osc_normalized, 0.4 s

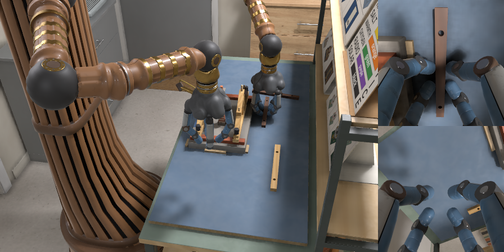R 546 -339 221, 0 0 -100, 96 27 0, 37, tips 0 -28 179, 28 0 179, 0 29 179, -29 0 179. L 690 104 34, 0 0 -100, 69 72 -1, 31, tips 0 24 179, 26 0 179, 1 -27 180, -24 0 179. Base. Camera 759 -1334 1052, -21 76 -61, 97 22 -5

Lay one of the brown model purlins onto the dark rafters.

[0.000, 0.000, 0.000, 0.000, 0.000, 0.000, 0.62, 0.000, 0.000, 0.000, 0.000, 0.000, 0.000, 0.000, 0.000, 0.000, 0.000, 0.000, 0.000, -0.002, 0.000, 0.000, 0.008, -0.005, -0.001, 0.87, 0.000, 0.004, 0.003, 0.002, 0.000, 0.003, -0.001, 0.035, 0.002, 0.008, 0.000, 0.003, 0.000, 0.000, 0.000]
